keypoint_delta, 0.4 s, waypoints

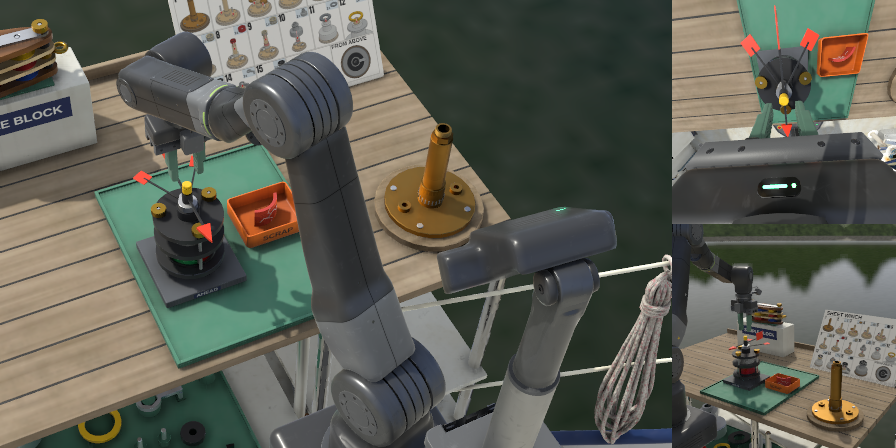R -157 1323 1243, 0 100 0, 89 0 45, 32. Base. Camera 1580, 5 76 65, 100 -6 0

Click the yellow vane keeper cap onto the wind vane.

R500446500501500499501501499 B500500500
